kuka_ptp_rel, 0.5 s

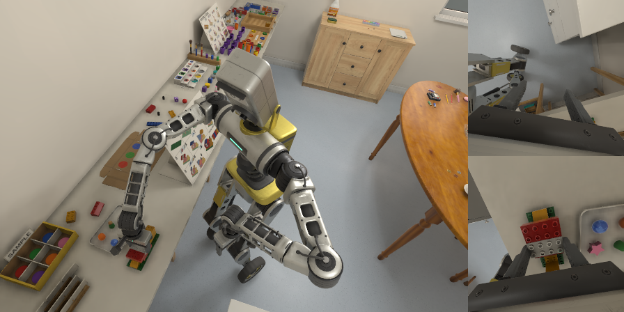R joints 88 -3 -126 49 -66 61 10, 535 -16 844, 0 1 -100, 60 -80 -1, 62. L joints 96 64 -110 140 81 -79 -9, 279 210 947, 0 0 -100, 100 7 0, 74. Torso joints 453. Base. Camera 588 495 1892, -47 -49 -74, -79 61 10

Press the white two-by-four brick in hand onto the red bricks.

R: PTP_REL {A1 0.21, A2 0.22, A3 -0.13, A4 0.72, A5 -0.24, A6 -0.57, A7 0.68}
R: GRIP(74.4)
L: PTP_REL {A1 -0.03, A2 0.02, A3 -0.04, A4 0.08, A5 -0.10, A6 0.02, A7 0.07}
